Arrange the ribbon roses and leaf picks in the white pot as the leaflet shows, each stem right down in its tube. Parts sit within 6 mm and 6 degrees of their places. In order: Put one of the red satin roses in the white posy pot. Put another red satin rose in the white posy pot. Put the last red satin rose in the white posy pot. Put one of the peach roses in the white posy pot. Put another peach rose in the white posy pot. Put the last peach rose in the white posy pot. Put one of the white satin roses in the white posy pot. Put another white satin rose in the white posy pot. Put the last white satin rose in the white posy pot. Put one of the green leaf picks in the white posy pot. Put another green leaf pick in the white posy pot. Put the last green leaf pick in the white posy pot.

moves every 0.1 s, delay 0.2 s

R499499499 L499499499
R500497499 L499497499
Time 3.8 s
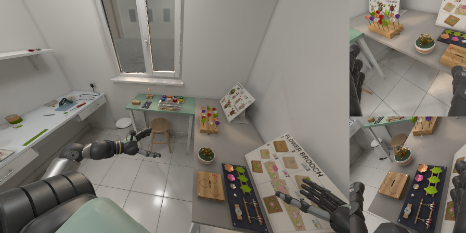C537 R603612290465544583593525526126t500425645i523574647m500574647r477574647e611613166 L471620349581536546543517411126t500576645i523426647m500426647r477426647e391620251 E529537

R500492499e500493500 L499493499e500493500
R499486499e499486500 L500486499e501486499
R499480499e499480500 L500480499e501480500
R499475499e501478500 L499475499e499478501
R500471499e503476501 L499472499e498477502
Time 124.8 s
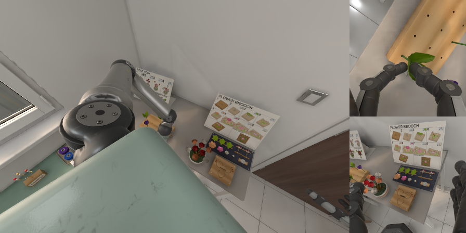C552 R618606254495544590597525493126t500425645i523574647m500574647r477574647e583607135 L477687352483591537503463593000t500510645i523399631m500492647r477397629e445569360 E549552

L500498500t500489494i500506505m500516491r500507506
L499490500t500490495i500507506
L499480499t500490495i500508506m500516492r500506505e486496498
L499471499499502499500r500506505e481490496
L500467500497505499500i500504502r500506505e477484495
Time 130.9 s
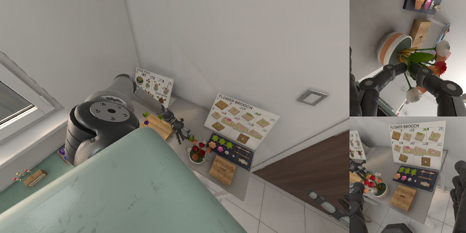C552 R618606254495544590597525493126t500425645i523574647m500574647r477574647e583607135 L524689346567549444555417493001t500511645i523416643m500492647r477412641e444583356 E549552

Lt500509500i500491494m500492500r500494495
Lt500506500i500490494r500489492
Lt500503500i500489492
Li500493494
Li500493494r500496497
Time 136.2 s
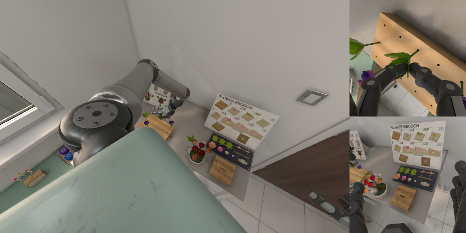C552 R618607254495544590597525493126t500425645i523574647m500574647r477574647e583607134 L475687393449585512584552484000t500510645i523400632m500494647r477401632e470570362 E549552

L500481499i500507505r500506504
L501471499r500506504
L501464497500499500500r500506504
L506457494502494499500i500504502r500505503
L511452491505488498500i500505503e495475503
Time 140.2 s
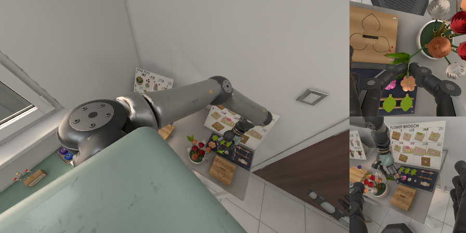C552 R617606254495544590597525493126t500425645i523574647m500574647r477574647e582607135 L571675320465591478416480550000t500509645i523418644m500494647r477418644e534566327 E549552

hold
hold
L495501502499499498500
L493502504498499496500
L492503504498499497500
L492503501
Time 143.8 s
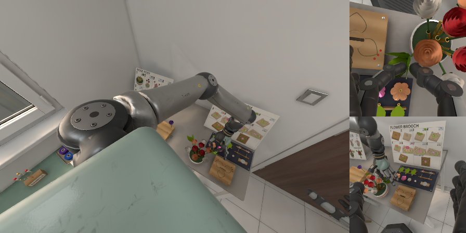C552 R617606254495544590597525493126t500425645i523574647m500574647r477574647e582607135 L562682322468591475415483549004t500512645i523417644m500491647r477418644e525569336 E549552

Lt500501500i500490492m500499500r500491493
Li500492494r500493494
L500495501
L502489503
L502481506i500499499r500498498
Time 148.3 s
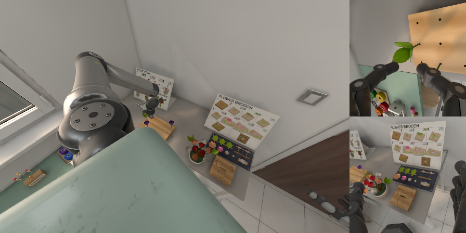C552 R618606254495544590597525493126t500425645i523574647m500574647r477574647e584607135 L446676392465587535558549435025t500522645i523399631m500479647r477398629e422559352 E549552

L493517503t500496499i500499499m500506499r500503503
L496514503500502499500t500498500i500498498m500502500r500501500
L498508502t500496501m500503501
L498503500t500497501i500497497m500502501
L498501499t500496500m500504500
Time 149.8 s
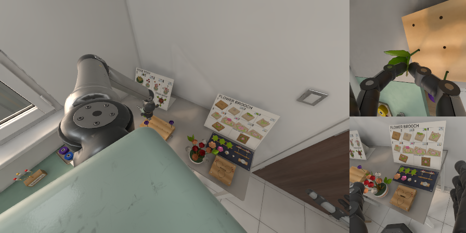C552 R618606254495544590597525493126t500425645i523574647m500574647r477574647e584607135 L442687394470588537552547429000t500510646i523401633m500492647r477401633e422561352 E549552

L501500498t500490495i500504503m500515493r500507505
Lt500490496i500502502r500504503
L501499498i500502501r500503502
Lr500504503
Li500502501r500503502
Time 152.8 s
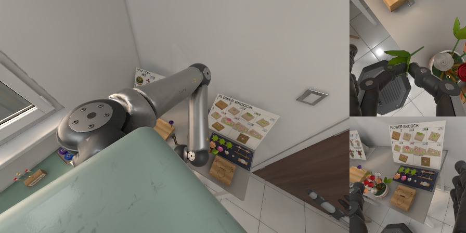C552 R618607254495544590597525493126t500425645i523574647m500574647r477574647e583607135 L505669312494591541595493531000t500509644i523423645m500493646r477413641e520564343 E549552

L530505462500491494500e531489450
L523506475500494496500
L513507492
L506506502
L502504503
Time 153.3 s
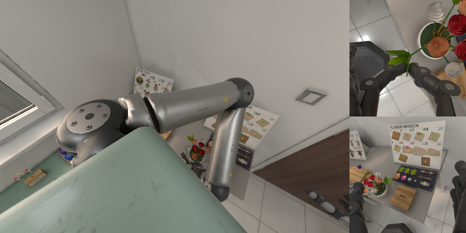C552 R617607254495544590597525493126t500425645i523574647m500574647r477574647e583607136 L522672293497591542586480548000t500509644i523423645m500493646r477413641e543559315 E549552

hold
hold
hold
hold
hold
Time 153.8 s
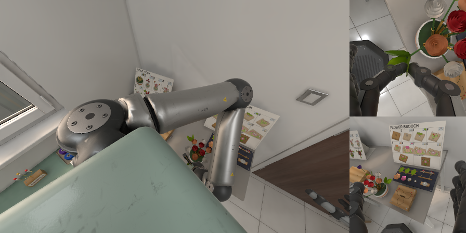C552 R618606254495544590597525493126t500425645i523574647m500574647r477574647e583607135 L523674293497591542586481548000t500509644i523423645m500493646r477413641e543560314 E549552

L497500501
hold
hold
hold
L501502502500499501500
L503504504
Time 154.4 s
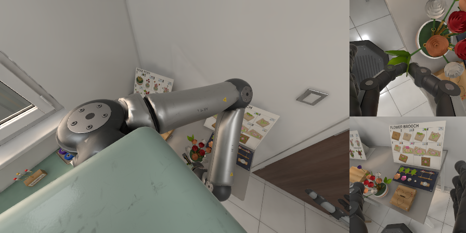C552 R618606254495544590597525493126t500425645i523574647m500574647r477574647e583607135 L523674293497591542586481548000t500509644i523423645m500493646r477413641e543560314 E549552

L503505505499499501500
L502505505
L502506506
L502506506
L503507507
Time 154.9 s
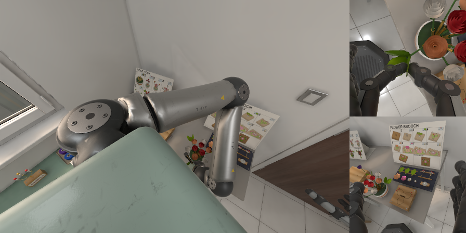C552 R618606254495544590597525493126t500425645i523574647m500574647r477574647e583607135 L525676295495591541585483549000t500509644i523423645m500493646r477413641e541561317 E549552

L504509508
L504508507
L503506506
L502505505
L501505504
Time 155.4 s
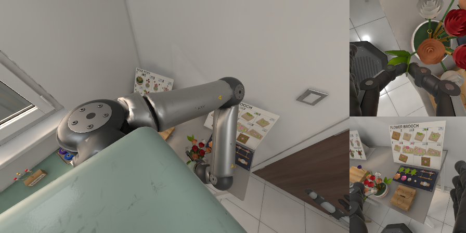C552 R618606254495544590597525493126t500425645i523574647m500574647r477574647e583607135 L527681299495591541585483549000t500509644i523423645m500493646r477413641e540562319 E549552

hold
hold
L500501503
hold
L499500501
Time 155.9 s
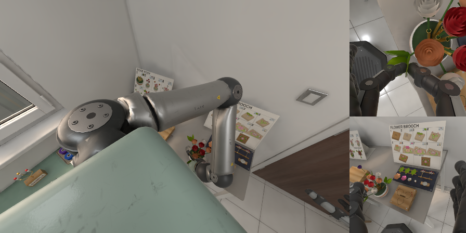C552 R618606254495544590597525493126t500425645i523574647m500574647r477574647e583607136 L528682300495591541585483549000t500508644i523423645m500493646r477413641e539563321 E549552

hold
hold
hold
L499500500
hold
hold
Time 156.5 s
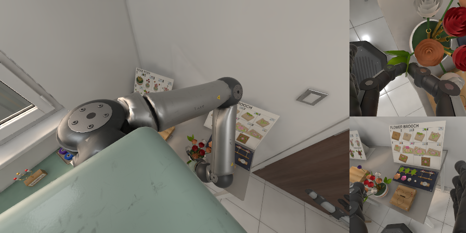C552 R618606254495544590597525493126t500425645i523574647m500574647r477574647e583607135 L528682300495591541585483549000t500508644i523423645m500493646r477413641e539563320 E549552

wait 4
L499500500
hold
Lt500495498m500509496r500499499
Lt500499500m500501500r500499500
R498499500 Lt500501500m500499500
Lr500499499
Lt500501500m500500499
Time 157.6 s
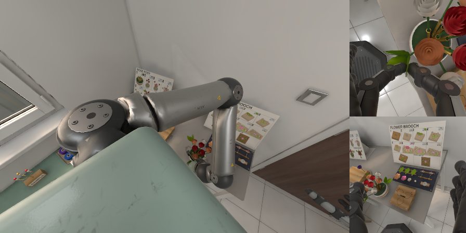C552 R618606254495544590597525493126t500425645i523574647m500574647r477574647e583607135 L528682300495591541585483549000t500508645i523423645m500492646r477414642e539563320 E549552

Lt500502500m500500499r500501501
Lt500505500m500496500r500502502
Lt500509500i500488493m500492500r500492495
L498499500i500482489
Lt500505500i500481488m500496500r500487490
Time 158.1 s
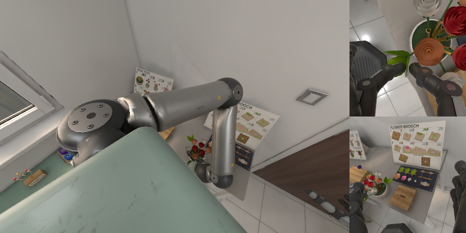C552 R617606254495544590597525493126t500425645i523574647m500574647r477574647e583607135 L528682300495591541585482549005t500512645i523422645m500489646r477414642e539563320 E549552

Li500486490
Li500491493
L499497499r500493494
L499490497i500497498r500493494
L499481494t500504500i500498499m500496500r500493494
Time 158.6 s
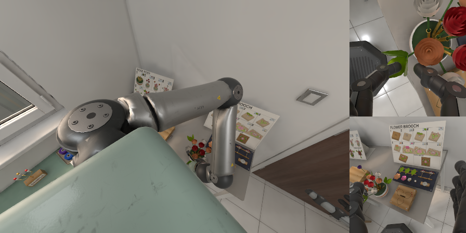C552 R617606254495544590597525493126t500425645i523574647m500574647r477574647e583607135 L528682300495591541585483549017t500518645i523400631m500484646r477404635e539563320 E549552

L499471492t500507500m500493500r500496496
L501465498t500510500m500490500
L506462508t500512500m500489500e497459506
L508462518t500510500m500490500e494448505
L509462522t500507500
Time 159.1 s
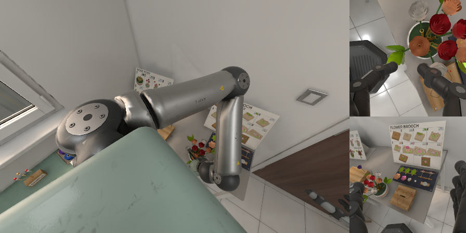C552 R617606254495544590597525493126t500425645i523574647m500574647r477574647e583607135 L529668298495591541585482549031t500525645i523397629m500476646r477398629e540554320 E549552

L508467520
L506476515
L503486509
L500493504
L499498501
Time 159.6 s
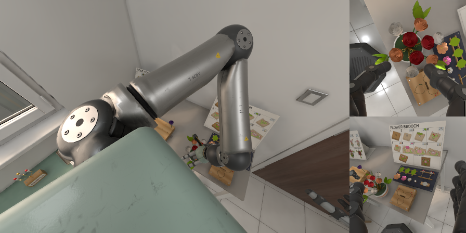C552 R618606254495544590597525493126t500425645i523574647m500574647r477574647e583607135 L534652307495591541585483549047t500533645i523398629m500468646r477397629e534533326 E549552

hold
hold
hold
hold
hold
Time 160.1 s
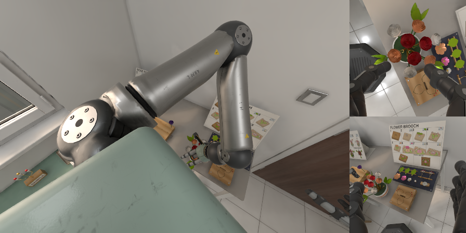C552 R618607254495544590597525493126t500425645i523574647m500574647r477574647e583607135 L534651308495591541585483549048t500533645i523398629m500468646r477397629e532531327 E549552

hold
hold
hold
hold
hold
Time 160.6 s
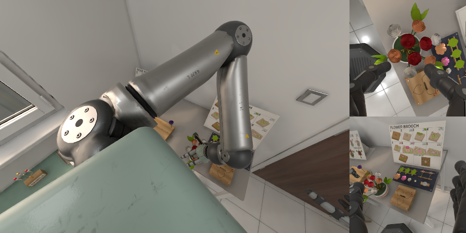C552 R618607254495544590597525493126t500425645i523574647m500574647r477574647e583607135 L534651308495591541585483549048t500533645i523398629m500468646r477397629e532531327 E549552

done
